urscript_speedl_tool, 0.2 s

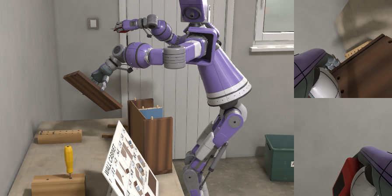R -165 339 2560, -56 34 75, -83 -16 -54, 33, tips -4 21 121, 21 65 124, 3 74 126, -16 67 122. L -251 521 1796, -37 64 -67, 66 -33 -67, 96, tips 16 20 119, 22 -111 121, 4 -110 124, -12 -110 120. Base. Camera 791, 0 29 96, 100 1 0

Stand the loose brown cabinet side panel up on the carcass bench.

speedl(in_tool([0.000, 0.000, 0.000, 0.00, 0.00, 0.00]), a=5) # right
rq_move(208) # right
set_thumb([0.000, 0.000, 0.000]) # right
set_index([0.000, 0.000, 0.000]) # right
set_middle([0.000, 0.000, 0.000]) # right
set_ring([0.000, 0.000, 0.000]) # right
speedl(in_tool([-0.044, -0.007, 0.073, 0.02, -0.33, 0.58]), a=5) # left
rq_move(0) # left
set_thumb([0.000, 0.000, 0.000]) # left
set_index([0.000, 0.000, 0.000]) # left
set_middle([0.000, 0.000, 0.000]) # left
set_ring([-0.004, 0.010, 0.003]) # left
set_base([0.000, 0.000, 0.00])
